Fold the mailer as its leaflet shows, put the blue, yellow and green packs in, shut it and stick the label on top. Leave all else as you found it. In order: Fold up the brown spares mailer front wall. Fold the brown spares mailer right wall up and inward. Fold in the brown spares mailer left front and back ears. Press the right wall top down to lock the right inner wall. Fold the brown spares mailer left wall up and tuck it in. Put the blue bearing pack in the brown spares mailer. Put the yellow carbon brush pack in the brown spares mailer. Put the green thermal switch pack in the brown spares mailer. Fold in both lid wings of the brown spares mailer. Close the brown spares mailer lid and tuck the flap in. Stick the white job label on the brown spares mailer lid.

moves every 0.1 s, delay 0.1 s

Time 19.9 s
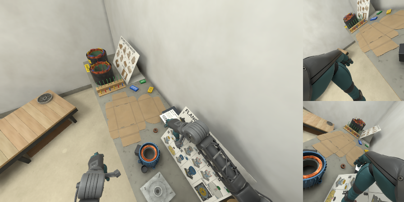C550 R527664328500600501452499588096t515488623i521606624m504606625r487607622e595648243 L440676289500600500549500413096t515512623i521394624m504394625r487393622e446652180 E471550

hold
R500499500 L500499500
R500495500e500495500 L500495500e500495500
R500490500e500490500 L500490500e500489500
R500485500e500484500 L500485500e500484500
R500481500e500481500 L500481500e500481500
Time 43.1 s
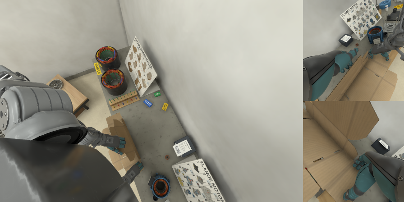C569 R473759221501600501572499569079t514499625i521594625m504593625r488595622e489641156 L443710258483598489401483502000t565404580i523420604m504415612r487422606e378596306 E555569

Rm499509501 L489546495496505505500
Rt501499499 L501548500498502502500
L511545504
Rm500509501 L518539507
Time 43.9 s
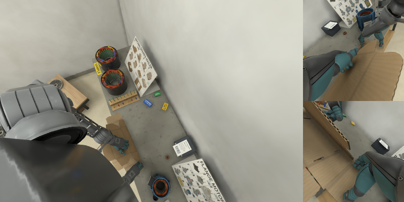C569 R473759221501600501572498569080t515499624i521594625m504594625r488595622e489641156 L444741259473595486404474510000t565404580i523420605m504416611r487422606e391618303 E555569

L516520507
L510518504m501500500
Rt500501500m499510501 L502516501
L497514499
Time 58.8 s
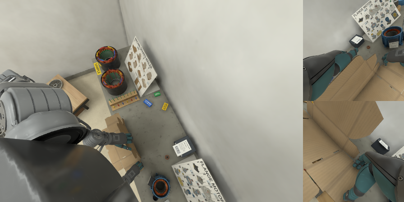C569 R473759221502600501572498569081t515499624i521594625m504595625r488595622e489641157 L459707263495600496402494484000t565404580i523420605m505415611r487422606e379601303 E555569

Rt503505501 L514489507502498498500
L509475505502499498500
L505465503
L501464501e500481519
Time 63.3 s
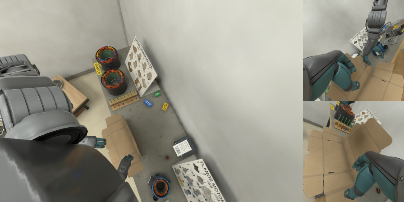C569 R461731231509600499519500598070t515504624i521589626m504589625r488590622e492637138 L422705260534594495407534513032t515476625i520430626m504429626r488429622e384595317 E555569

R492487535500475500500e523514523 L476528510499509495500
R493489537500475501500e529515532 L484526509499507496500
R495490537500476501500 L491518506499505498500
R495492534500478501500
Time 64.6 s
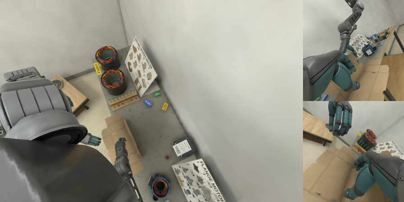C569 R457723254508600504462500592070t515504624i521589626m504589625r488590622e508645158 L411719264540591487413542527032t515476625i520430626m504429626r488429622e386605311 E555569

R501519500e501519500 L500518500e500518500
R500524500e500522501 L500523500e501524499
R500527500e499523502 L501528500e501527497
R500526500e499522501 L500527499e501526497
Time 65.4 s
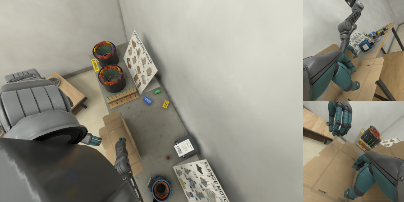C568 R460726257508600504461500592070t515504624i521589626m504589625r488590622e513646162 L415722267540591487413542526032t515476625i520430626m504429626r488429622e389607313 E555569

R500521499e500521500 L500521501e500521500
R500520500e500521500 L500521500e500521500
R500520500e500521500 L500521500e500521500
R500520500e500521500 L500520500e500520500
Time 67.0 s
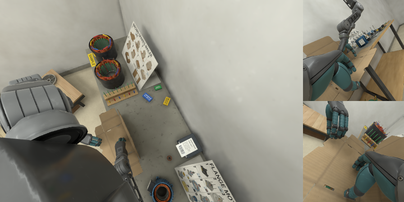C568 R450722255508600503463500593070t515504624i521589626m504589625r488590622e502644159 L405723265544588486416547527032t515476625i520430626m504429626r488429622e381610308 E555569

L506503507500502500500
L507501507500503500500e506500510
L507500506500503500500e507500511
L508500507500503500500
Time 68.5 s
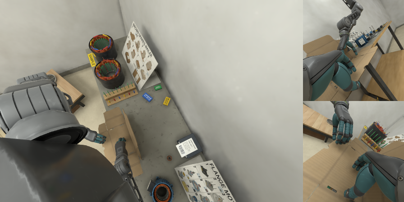C568 R450722255508600504463500593070t515504624i521589626m504589625r488590622e502644159 L410725270544588483418547532032t515477625i520430626m504429626r488429622e385611312 E555569

R505505501499504500500
R509511502499507501500 L500501500
R508513502 L503505500500501500500
R504511501500502500500 L506509501500502500500
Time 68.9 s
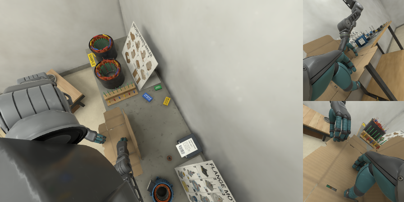C568 R452725256507600502468500595070t515504624i521589626m504589625r488590622e500644159 L410725270544588483418547532032t515477625i520430626m504429626r488429622e385611312 E555569

R502508499 L509505502e507503504
L510496504501500501500e505495512
R503508498 L510487504502498504500
Ri500503499 L510481504503496507500t498497499
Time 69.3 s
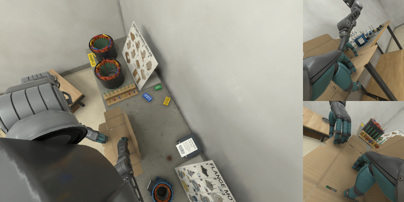C568 R452725257507600504469498595069t515504624i520587626m504589625r488590622e500644159 L413726270543589484417546533035t517480625i520430626m504429626r488429622e387612313 E555569

Ri501504500 L513476504503494511500t498495499
Ri502504500 L518473506504493512500t498492498
Ri502504500 L522474508503493511500t498490498
Rt498500501 L526479509502493508500t498489498
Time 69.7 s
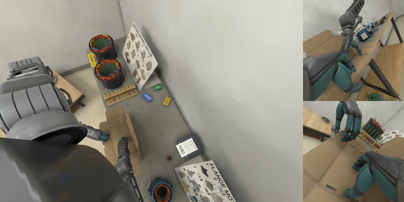C568 R453725257507600503469499595069t516505624i520588625m504589625r488590622e500644159 L418717273530595492409531528038t516482625i520430626m504429626r488429622e385600322 E555569

Ri503504500 L529485511501494505500t498489498
Rt498499500i503504500 L530491512501495503500
L531499512501497502500t499489499
L530506511t499490499
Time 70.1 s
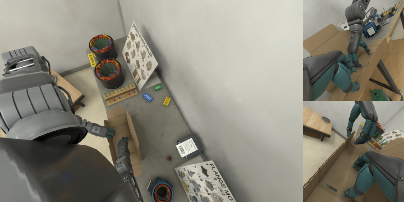C568 R452725257507600503469499595070t515504625i521590625m504589625r488590622e500644160 L428712277523597495405523521034t514478624i520430626m504429626r488429622e385593327 E555569

L523511509500500501500
Ri502501500 L514514505t500494499
Rm500501500 L506514501
L502513500t501498500
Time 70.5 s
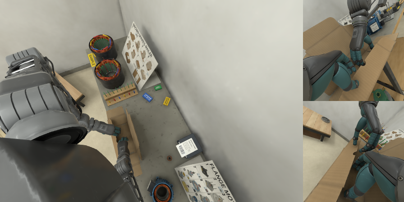C568 R453725257507600503470499595070t515504624i521590625m504589625r488590622e500644160 L435716280521598496405522521027t514471623i520430626m504429626r488429622e386595327 E555569

L501508499t501500500
Ri502500501 Lt501502501i501500499
Lt500503501
L502503500t499504501
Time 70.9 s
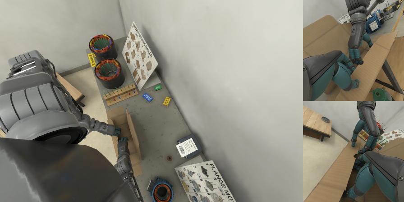C568 R452725257507600503470499595071t515504624i521590625m504590625r488590622e500644160 L435718280521598496405522520027t515471623i521429626m504429626r488429622e387597326 E555569

L502502501t499504501
Ri501500500 L505495504500503499500t499505502
L508487507500506500500t499508501i500498500m500497499r500497500
L504485505501502502500t498507500i500497500
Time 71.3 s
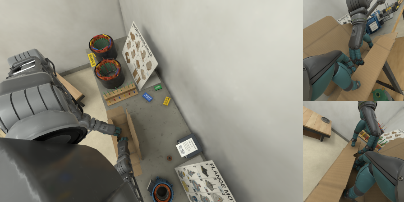C568 R453725257507600503470499595071t515505624i521591625m504590625r488590622e500644160 L436717280521598495405521523033t517477625i521430625m504429626r488429622e387597326 E555569

L497488500501497504500t497506499i500495500m500496499r500496500
Ri501499501 L491493494502493507500t497504499m500496500r500497500
L490497495502493510500t497505499i500494500m500494500r500494500
L491502495502493514500
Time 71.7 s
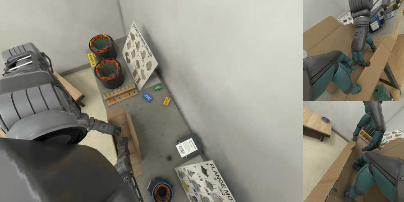C568 R452725257507600504469499595071t515504624i521590626m504590625r488590622e500644160 L434713280513599498403513518047t515486624i521424625m504424625r488424622e386592329 E555569

Rt500500501 L493505496502493516500t498505500i500494501m500494501r500494500
Ri501498500 L497506497502494516500i500496500
L499507497501495515500t499505500i500495500m500495500r500495500
L501508499501495514500t500504500
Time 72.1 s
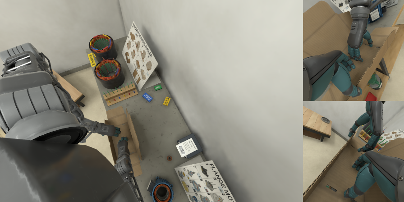C568 R452725257507600503469499595071t515504625i521590626m504590625r488590622e500644160 L431715279492600501401492509059t514492624i522418625m504418626r488418622e385591328 E555569

L501508499501495513500t500506500i499494500m500495500r500494500
Ri501498500 L501507499500496512500t501504500
Rt500500499 L502506499500497510500t501505500i500494500m500494500r500494500
L502505499500498509500
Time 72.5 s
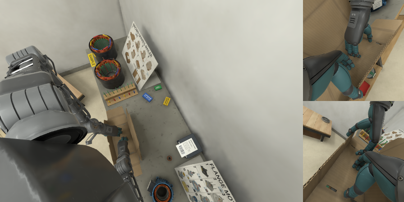C568 R452725257507600503469499595071t515504625i521590625m504590625r488590622e500644160 L430717279475597501403475503072t514499624i521412625m504412626r488411622e387595328 E555569

Ri501498500 L502503499500498508500t501504500i500496500m500495500r500496500
L502502499500499507500t501502500
Rt500501500 L501501499500499505500t501502500i500497500m500497500r500497500
Ri501497500 L501502500500500503500t501500500
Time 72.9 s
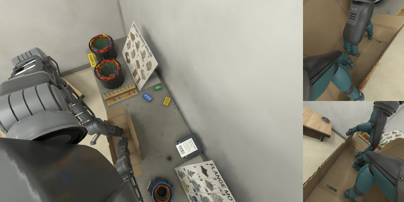C568 R452725257507600503469499595071t515504624i521590625m504590625r488590622e500644160 L431719279464593501407464501081t515503624i521407625m504407625r488407622e389597328 E555569

Rm500499500 L500504501t500498500
L500506501
L500507500t499496501
L501507500
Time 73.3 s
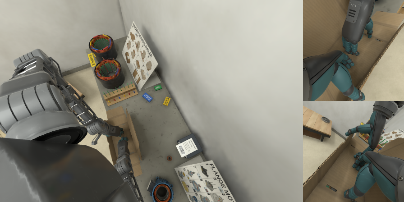C568 R452725257507600503469499595071t515504624i521590625m504590625r488590622e500644160 L431720279463593501407463501083t516504624i521406626m504406625r488405622e390599327 E555569

Ri500496501 L501506500t499496501
L501506500t499494501
Rt500502500 L500506500t499492501i500498500
Li500496500m500498500
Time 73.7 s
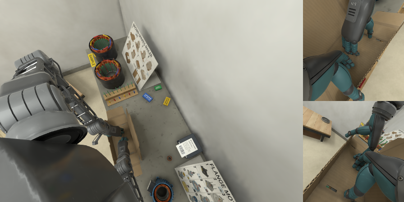C568 R452725257507600504469499595071t515503624i521590625m504589625r488590622e500644160 L431721279464593500407464501081t515503624i521409626m504407625r488405622e390600327 E555569

Lt500494501
Rt500503501 Li500494499m500497500
Li500493499
Ri501496501 Lt500498500m499497500
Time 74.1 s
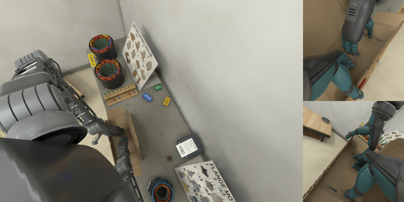C568 R452725257507600504469499595071t515503624i521589625m504589625r488590622e500644159 L431721279464593500407464501077t515499625i521409626m504406625r488405622e390599327 E555569

R502506495t500508500i501492500m500494500r500494500 Li501492498
R502495494t500511500i500488500m500488500r500488500 L499506500t500499500
R503482493499500499500m500488500r500488500 L499507500i501491498m500497500
R501465490499505501500t500511500i500488500m500488500r500488500 L499507500t500500501i501491499
R499458486498510503500t500510500i500495500m500495500r500495500 Lt500501500i501490499m499496501
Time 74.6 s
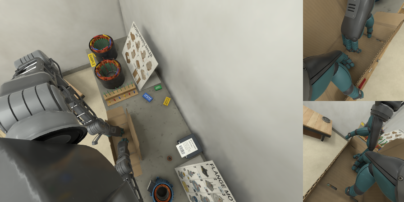C568 R453722256508600503469500595051t515513625i521579625m504579625r488579622e501644157 L431721279465594501406465501077t515499625i521408625m504406624r488405622e390599327 E555569

R497464479497516504500t500508500i500495500m500495500r500495500 L499508500i501489499
R497474476497521505500t500503500i500496500r500497500
R496480473497524506500t501504499i500496499 Li501488499m500495501
R496483473497524506500t502516496i500490498m500494498 Li502487498
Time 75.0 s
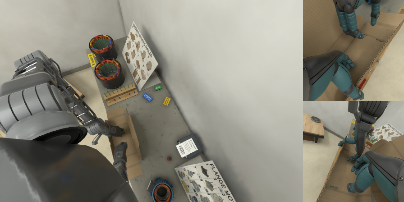C568 R451707248501600499490501599035t515522625i521572625m504571625r488572622e494640145 L431721279465594500406465501078t515501624i520409626m504407625r488405622e389600327 E555569

R495487474499524506500t500501500i500500501m500499500e477483472 Li502486498m500494501
R493492475501524506500i500502501m500501500 Li502485497
R492497478504524504500 L499508500i502485497m499494501
R490501480507523503500 Li502484497
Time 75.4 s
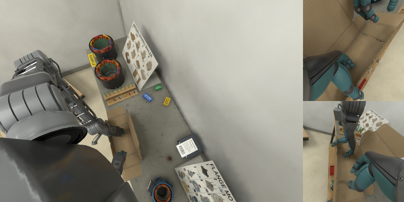C568 R448702238491600499524503597027t515527624i521569626m504569625r488571622e484633133 L431721279466594500406466501078t515501624i521409626m504406625r488405622e389599327 E555569

R489505482509522502500 Li502484497m499494501
R489508483511522501500t500499500 Lt500501500i502483496m499494501
R489509485511523501500e489494499 Lm499494501
R489511486511521501500 Li502483496
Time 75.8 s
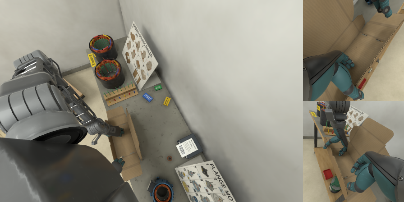C568 R443703232489598514553494584031t515524624i521570626m504570625r488571622e475626127 L431721279466594500406466501079t515501624i521408626m504406625r488405622e389599327 E555569

R496521492507515500500 Li502483496m499494501
R502532497502508499500 Lt500499500m499493500
R508536501499504498500
R510532502498504499500
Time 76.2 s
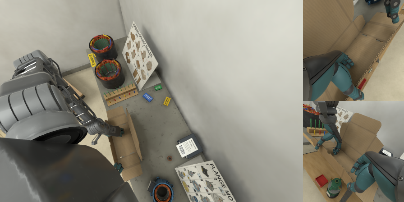C568 R441711229493596526570486570032t515523624i521570626m504570625r488571622e473628131 L431721279466594500406466501083t515502624i521403625m504406626r488405622e389599327 E555569

R515520504498504500500 Li502488497
R519509506498503501500 Li502489497
R521502507498501502500 Li502490497
R521501509498501503500
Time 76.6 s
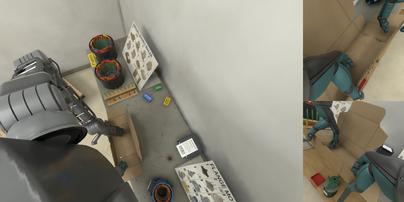C568 R446721231495597524574487566032t515523624i521570626m504570625r488571622e474631137 L431721279466594500406466501083t515501624i521402625m504405626r488405622e389599327 E555569

R521500512498500504500 Li502491498
R519501517499500505500 Li502492498
R516502522500500507500t500502500
R512502528500500508500 Li502493498
